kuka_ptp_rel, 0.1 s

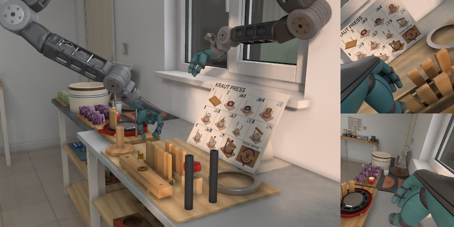R joints 0 41 -39 114 41 -32 18, 399 -67 312, -3 45 -89, 87 45 20, 20, tips 15 29 124, 23 64 125, 6 64 126, -10 40 66. L joints -22 38 -72 105 -46 -35 53, 42 41 136, 2 1 -100, -63 78 0, 28, tips 15 -26 124, 23 -68 126, 6 -69 126, -10 -40 66. Torso joints 760. Base. Camera -1046 -229 466, 96 17 -22, 18 -98 0

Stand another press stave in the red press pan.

L: PTP_REL {A1 -0.03, A2 -0.63, A3 0.35, A4 -1.61, A5 -0.88, A6 0.97, A7 0.89}
L: GRIP(25.9)
L: SET_index({index_x 0.0, index_y 2.1, index_z 0.0})
L: SET_middle({middle_x 0.0, middle_y 2.1, middle_z 0.0})
